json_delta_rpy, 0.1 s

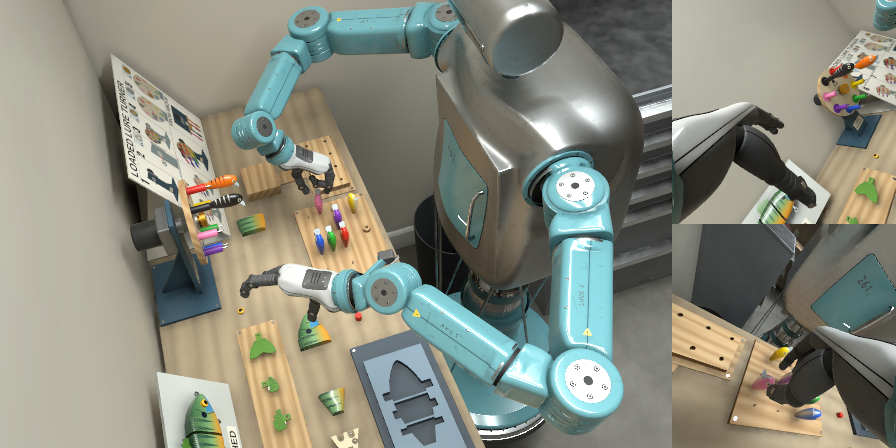R 387 -180 96, 0 0 -100, -95 32 0, 17, tips 15 24 124, 15 69 126, 7 44 74. L 535 186 264, 45 -25 -86, -74 43 -51, 96, tips 15 12 123, 21 -106 124, 4 -106 125. Base. Camera 550 783 1182, -13 -61 -78, -95 29 -8

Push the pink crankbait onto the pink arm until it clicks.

{"right": {"position": {"x": 0.1, "y": -0.2, "z": -7.6}, "grip": 0.17}}
